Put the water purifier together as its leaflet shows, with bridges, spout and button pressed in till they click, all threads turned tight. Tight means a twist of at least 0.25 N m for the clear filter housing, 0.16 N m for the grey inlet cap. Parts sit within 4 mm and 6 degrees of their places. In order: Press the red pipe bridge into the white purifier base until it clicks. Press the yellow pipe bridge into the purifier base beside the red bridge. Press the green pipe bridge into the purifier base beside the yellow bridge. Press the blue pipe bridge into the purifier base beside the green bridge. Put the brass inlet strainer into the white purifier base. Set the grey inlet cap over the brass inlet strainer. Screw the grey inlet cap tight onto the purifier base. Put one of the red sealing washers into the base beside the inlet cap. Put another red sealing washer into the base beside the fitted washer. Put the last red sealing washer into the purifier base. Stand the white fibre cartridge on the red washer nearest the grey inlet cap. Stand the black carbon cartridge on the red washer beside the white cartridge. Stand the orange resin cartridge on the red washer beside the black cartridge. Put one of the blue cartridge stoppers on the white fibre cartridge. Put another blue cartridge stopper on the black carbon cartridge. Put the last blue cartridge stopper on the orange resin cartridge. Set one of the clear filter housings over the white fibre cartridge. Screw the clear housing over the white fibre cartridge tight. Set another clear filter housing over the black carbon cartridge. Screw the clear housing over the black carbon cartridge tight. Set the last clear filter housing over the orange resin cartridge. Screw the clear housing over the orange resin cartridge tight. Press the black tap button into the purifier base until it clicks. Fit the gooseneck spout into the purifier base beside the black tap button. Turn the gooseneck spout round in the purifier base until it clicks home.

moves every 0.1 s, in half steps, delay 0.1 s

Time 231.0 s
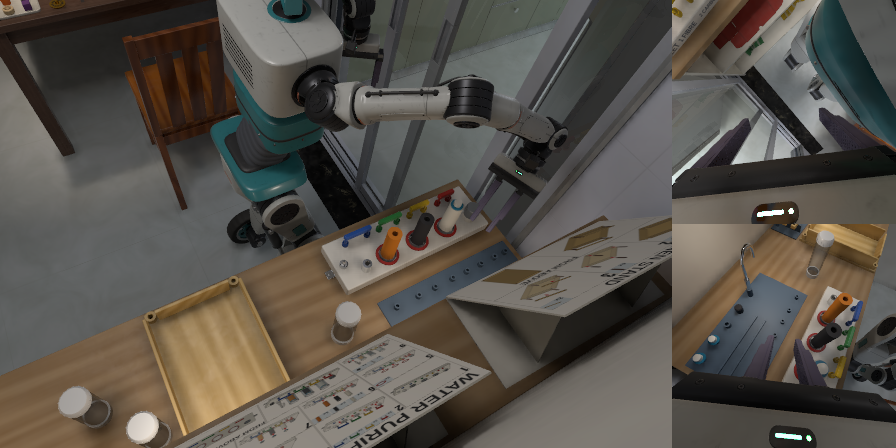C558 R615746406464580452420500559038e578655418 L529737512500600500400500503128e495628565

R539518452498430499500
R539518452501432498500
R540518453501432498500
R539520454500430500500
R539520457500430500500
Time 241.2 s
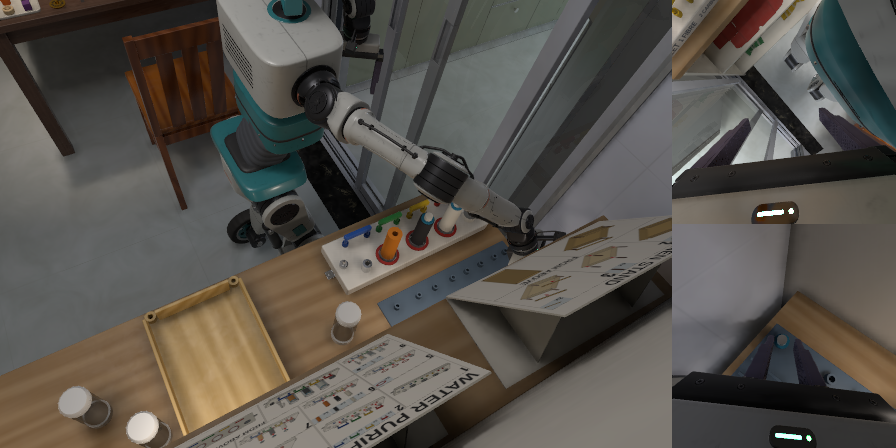C558 R662777377552579469449500414037e568678390 L529737512500600500400500503128e495628565

R510510498
R520522496501502498500
R522528493
R518526492
R510514495
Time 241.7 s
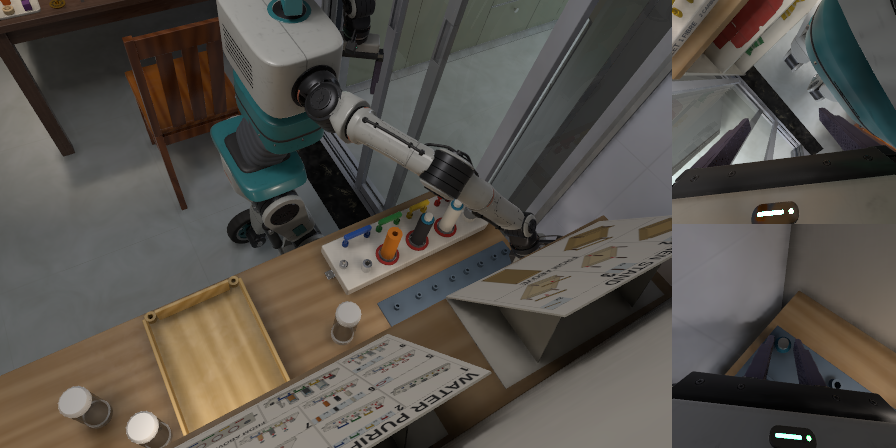C558 R665781376552579469448500414037e572680394 L529737512500600500400500503128e495628565

hold
hold
R500500500500500500477
hold
hold
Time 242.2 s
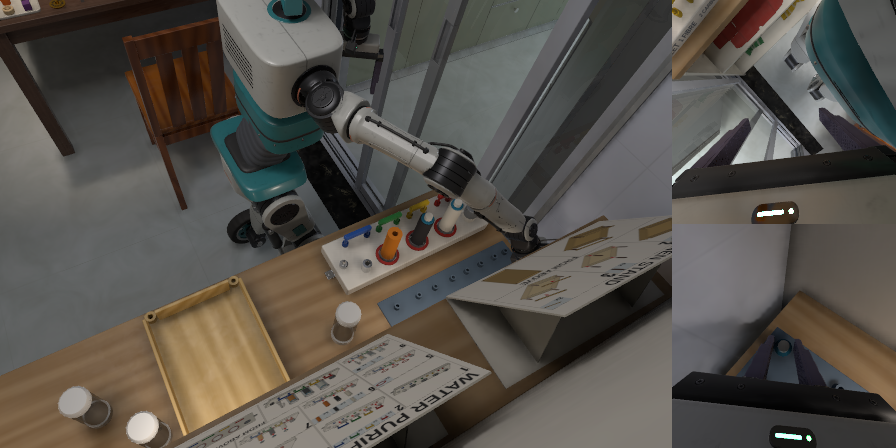C558 R667783375552579469448500414037e574681396 L529737512500600500400500503128e495628565

hold
hold
hold
hold
R500500500500500500493
R500500500500500500504
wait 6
R499480502
R496458502500502500500
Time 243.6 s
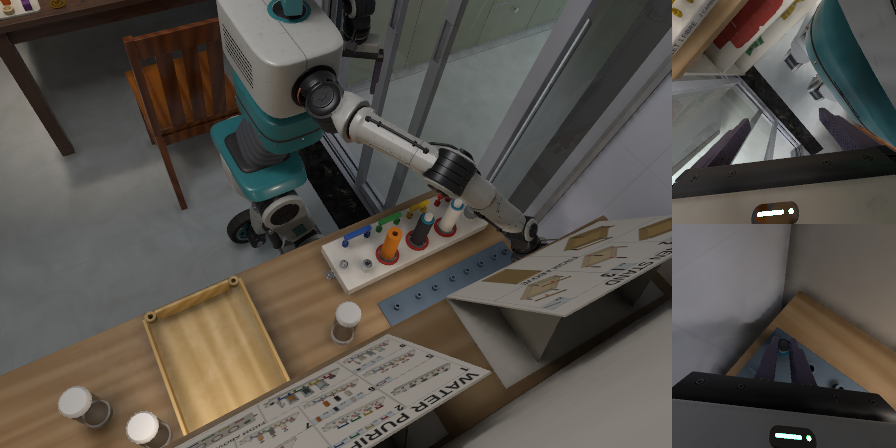C558 R667782375552579469448500414020e574681396 L529738512500600500400500503128e495628565

R481440507500514500500
R463432516500528500500
R449426522500540500500
R436424522499548502500
R424432521499552502500
